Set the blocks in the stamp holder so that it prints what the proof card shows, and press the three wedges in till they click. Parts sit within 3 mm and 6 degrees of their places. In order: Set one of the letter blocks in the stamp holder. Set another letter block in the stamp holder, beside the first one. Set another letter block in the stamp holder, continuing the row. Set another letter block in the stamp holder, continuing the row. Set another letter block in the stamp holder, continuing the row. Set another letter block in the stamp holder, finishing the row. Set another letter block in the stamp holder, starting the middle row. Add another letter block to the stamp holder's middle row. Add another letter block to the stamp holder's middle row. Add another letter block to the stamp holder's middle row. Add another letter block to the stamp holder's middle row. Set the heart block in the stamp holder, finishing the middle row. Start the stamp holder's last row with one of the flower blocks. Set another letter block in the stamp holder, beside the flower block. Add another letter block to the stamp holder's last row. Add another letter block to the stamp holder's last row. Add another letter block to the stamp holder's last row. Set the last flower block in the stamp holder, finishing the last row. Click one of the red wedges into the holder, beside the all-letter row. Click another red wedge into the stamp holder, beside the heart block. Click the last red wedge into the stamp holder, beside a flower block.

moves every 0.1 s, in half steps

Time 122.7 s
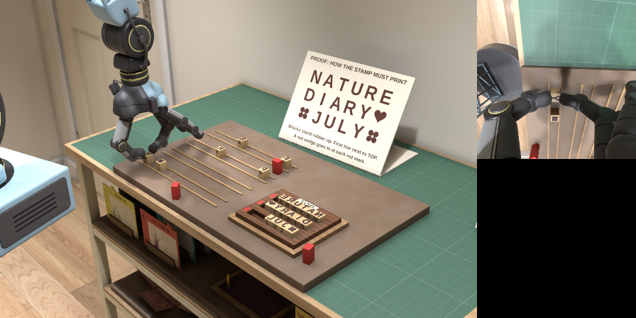C527 R440662581503600502576496565011t500480657i530622659m500514660r470623658e407488542

R500498500i500494505r500493506
R502482499i500494505r500495504
R508466493r500494504
R526456469t500502499i500496503r500496503
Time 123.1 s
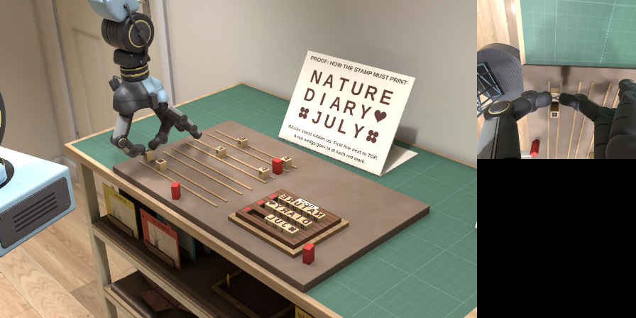C527 R440660581503600502576496565010t500480658i530616664m500514660r470616664e405486539

R547460446
R565476428
R571492423
R572502420
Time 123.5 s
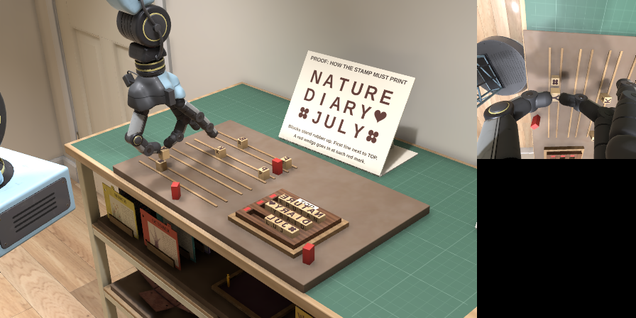C527 R453653567503600503576496565010t500480658i530613666m500514660r470613666e412481529

R573500422
R572500420
R572500420
R572500420
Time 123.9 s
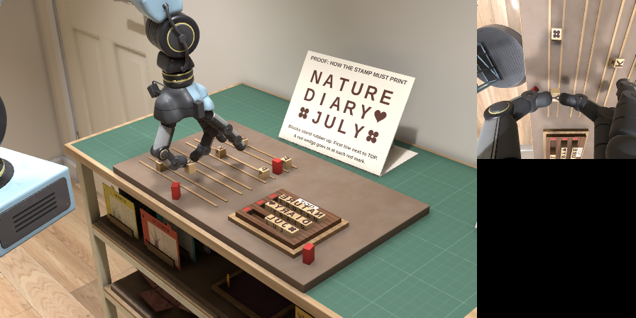C527 R469653550502600503576496565010t500480658i530613666m500514660r470613666e424480521

R572500420
R572500420e543504471
R572500420e541506472
R572502420m500497498r500499500e544506468
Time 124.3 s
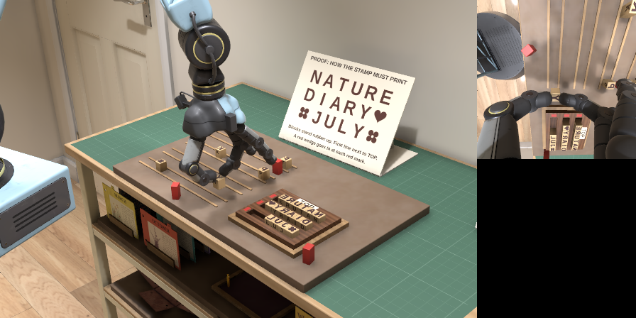C527 R484653533502600503576496565010t500480658i530613666m500514660r470613666e434481513

R571502418e545508463
R570502421e544510464
R565504428497500499500e543512466
R549510445e538514478
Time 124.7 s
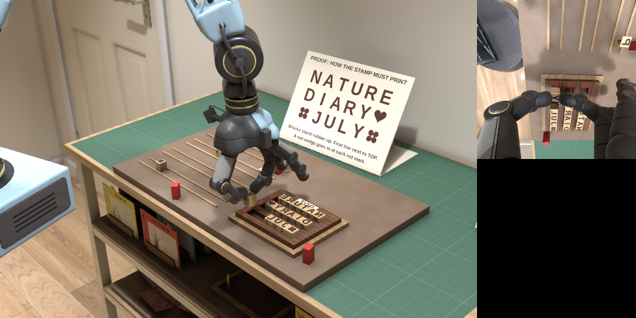C527 R499654517502600503575496565010t500480658i530613666m500514660r470612666e444483504

R530514464e531512489
R514510485e517508497
Re504504500
R500500500
